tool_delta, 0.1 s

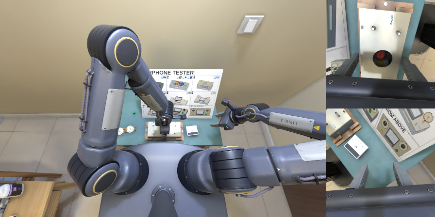R 270 669 272, -35 91 23, 55 0 84, 53. L 5 730 248, -1 100 0, 0 0 -100, 91. Base. Head 0 63. Camera 1563, 0 89 45, 100 0 0

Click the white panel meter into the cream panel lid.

R504493506503499492503 L500499478500500500500 B500500500
